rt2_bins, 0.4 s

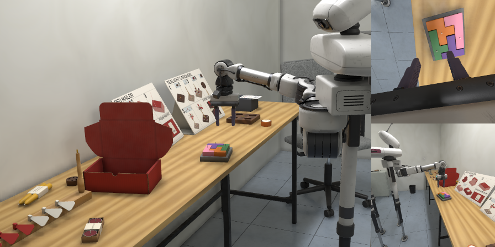R 502 -550 148, 0 1 -100, 98 -19 0, 52. Base. Camera 562 1375 639, 5 -97 -25, -100 -4 -5

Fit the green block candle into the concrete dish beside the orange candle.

1 128 128 128 128 128 128 134 128 128 128
